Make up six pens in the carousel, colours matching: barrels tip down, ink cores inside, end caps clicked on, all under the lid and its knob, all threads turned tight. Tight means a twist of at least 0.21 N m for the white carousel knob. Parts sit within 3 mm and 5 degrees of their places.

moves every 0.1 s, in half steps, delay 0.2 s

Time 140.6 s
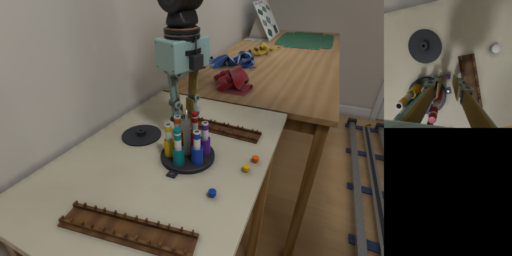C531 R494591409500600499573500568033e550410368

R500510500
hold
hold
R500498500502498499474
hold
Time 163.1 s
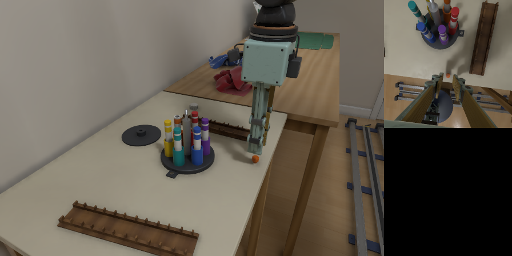C531 R540585375500600500545500589033e566387355

R500530500
R500526500
R500522500
R500516500
R500510500
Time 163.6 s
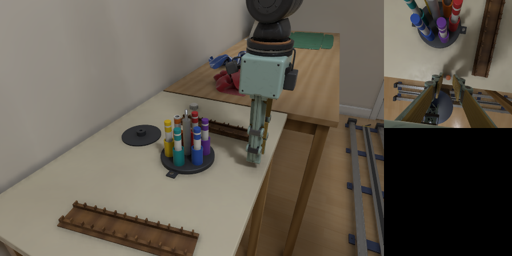C531 R540592375501600500545500589033e561392359

hold
hold
hold
R500500500500498500474
hold
R500500500500500500500
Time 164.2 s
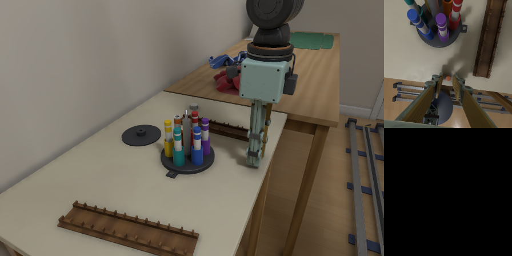C531 R540593375501600500545499589033e561393359

hold
hold
hold
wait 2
R498470501
R495438503
